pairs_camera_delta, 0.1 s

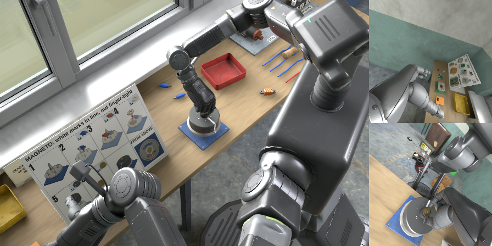R 69 -51 1397, 2 57 82, 73 55 -40, 13, tips 14 29 124, 15 67 125, 7 45 62, -10 42 56, -22 42 51. L -262 212 806, -65 8 76, 38 -83 41, 96, tips 15 12 123, 21 -106 124, 4 -106 125, -13 -107 122, -28 -104 102. Base. Camera 1237, -2 -58 -81

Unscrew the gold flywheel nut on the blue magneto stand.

R: position x=+0 y=+0 z=+0 rotation rx=+0.0 ry=+15.0 rz=+21.9 grip=+2 thumb thumb_x=+1 thumb_y=-3 thumb_z=+0 index index_x=+0 index_y=-1 index_z=+0 middle middle_x=+0 middle_y=-1 middle_z=+5 ring ring_x=+0 ring_y=-2 ring_z=+3 little little_x=+0 little_y=+0 little_z=+3 | L: position x=+0 y=+0 z=+0 | base forward=+0 left=+0 turn_left=+0.0
